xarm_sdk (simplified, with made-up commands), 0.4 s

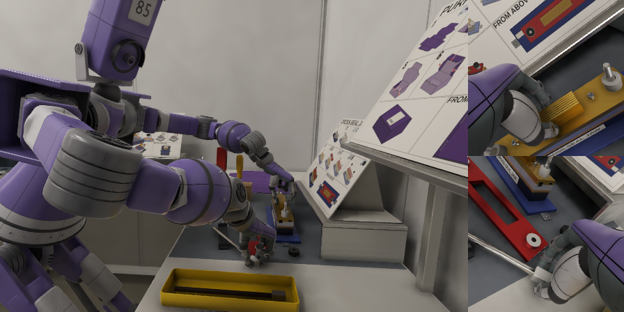R 505 -88 15, -6 10 -99, 82 58 1, 18, tips 15 30 124, 24 63 125, 6 63 125, -10 40 66. L 598 186 82, 0 0 -100, -100 0 0, 15, tips 17 -33 124, 26 -63 125, 8 -64 125, -10 -43 56. Base. Camera 488 -745 382, -6 99 -16, 100 6 2
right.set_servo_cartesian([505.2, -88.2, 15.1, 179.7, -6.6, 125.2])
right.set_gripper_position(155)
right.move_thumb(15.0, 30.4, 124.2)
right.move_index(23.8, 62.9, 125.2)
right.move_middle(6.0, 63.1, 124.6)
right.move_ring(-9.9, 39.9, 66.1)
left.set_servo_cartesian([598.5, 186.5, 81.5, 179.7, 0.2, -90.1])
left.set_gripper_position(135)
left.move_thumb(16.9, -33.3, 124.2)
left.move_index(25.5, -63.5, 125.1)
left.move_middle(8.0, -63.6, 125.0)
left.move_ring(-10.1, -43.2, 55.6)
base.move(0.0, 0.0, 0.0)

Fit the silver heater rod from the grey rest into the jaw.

right.set_servo_cartesian([504.9, -88.3, 15.2, 179.7, -6.6, 125.2])
right.set_gripper_position(102)
right.move_thumb(15.5, 35.5, 123.4)
right.move_index(23.8, 58.9, 125.2)
right.move_middle(6.0, 59.2, 125.1)
right.move_ring(-9.9, 39.9, 66.2)
left.set_servo_cartesian([597.5, 186.3, 82.9, 179.6, 0.2, -90.1])
left.set_gripper_position(1)
left.move_thumb(25.2, -78.2, 97.2)
left.move_index(19.5, -36.8, 113.0)
left.move_middle(5.1, -42.4, 114.7)
left.move_ring(-10.1, -43.3, 55.6)
base.move(0.1, 0.0, 0.0)
